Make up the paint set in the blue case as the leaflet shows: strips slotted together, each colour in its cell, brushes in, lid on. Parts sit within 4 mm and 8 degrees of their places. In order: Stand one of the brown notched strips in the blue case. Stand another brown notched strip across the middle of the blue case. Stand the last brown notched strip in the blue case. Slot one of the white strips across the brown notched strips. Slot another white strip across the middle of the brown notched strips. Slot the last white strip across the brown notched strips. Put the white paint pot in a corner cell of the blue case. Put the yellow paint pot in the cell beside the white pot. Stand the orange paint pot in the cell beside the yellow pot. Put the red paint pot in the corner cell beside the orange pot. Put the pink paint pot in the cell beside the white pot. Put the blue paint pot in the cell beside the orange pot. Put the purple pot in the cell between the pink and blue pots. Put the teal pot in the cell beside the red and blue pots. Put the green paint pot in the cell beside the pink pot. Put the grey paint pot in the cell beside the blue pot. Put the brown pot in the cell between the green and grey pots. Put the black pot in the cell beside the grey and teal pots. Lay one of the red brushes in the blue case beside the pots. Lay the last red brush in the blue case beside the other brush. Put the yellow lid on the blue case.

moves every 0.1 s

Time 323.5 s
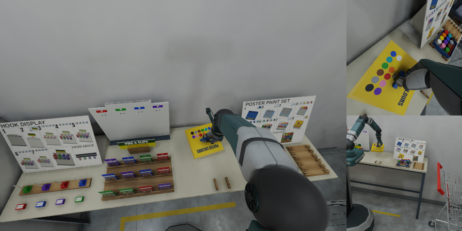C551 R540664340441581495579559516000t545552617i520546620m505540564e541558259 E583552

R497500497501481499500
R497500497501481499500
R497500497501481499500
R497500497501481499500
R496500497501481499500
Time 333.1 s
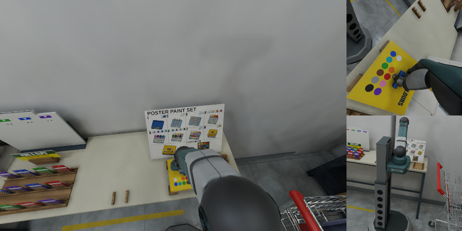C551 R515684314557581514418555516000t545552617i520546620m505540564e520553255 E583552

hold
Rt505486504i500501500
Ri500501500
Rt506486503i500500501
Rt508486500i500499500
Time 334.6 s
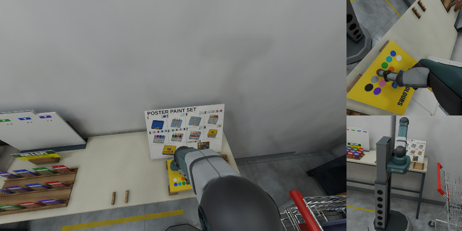C551 R515684314557581514418555515000t578529610i520547619m505540564e520553254 E583552

R500483501
R501472498
R502465493t494505503
R503464482t491508504
R504467471t491508504
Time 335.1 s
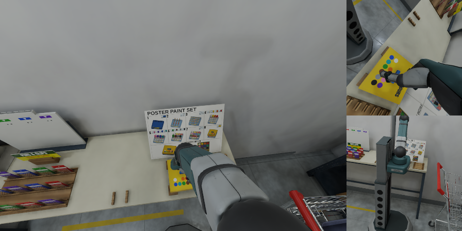C551 R516669309556581515418554516000t572534613i520546619m505540564e522544245 E583552

R505473467t494506502
R505477470t496504501
R504484477
R502489484
R501494491t499501500
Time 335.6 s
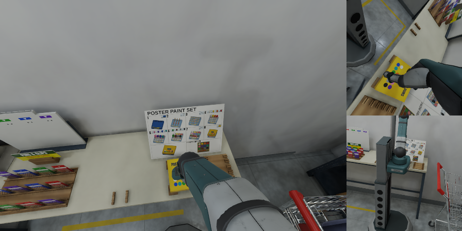C551 R517659297556581515417554516000t567538614i520546619m505540564e525535231 E583552

hold
hold
hold
hold
Rt489496505i501518506m500496515
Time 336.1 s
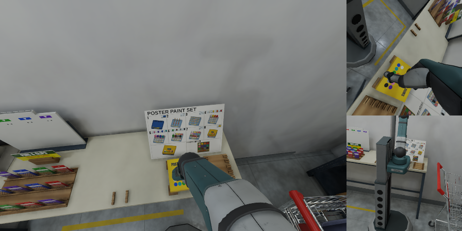C551 R517659296556581514418554515000t566539615i520547620m505539564e525534230 E583552

Rt461482511i501530506m499518552
Rt458468509i501535505m499546557
Rt472467505i500534502m499559540
Rt483469499i500530499m499551512
Rt491481498
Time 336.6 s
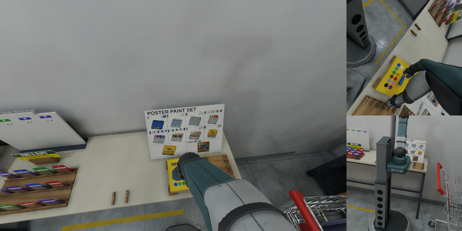C551 R517659296556581514418554515088t520497625i521601626m504599626e525534230 E583552

Rt493487497i500509498m500513499
hold
hold
hold
hold
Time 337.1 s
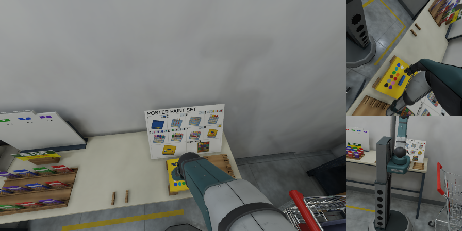C551 R517659296556581514418554515096t515488623i521604625m504606626e525534230 E583552

hold
hold
hold
hold
hold
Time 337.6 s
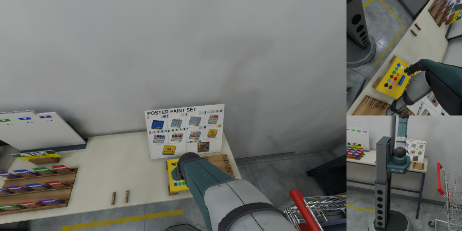C551 R517659296556581514418554515096t515488623i521604625m504606625e525534230 E583552

done
